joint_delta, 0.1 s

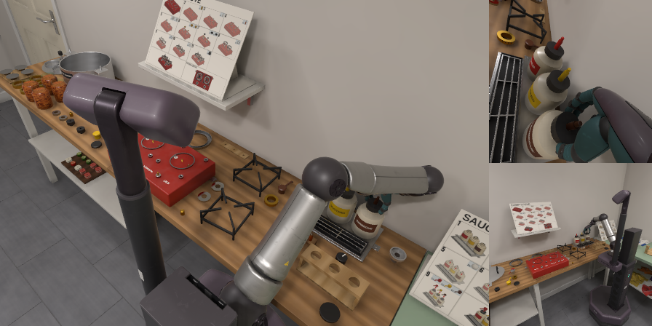R joints 7 42 -25 67 55 76 -98, 631 -101 140, 0 0 -100, 55 84 0, 48, tips 14 13 125, 24 76 126, 7 76 126, -10 42 57, -22 41 52. Torso joints 615. Base. Camera -252 -216 942, 61 46 -65, 64 -77 5

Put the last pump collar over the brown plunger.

R373409408672511233778483t502515498i499494499m499494498r500499504l501499503 B500500500
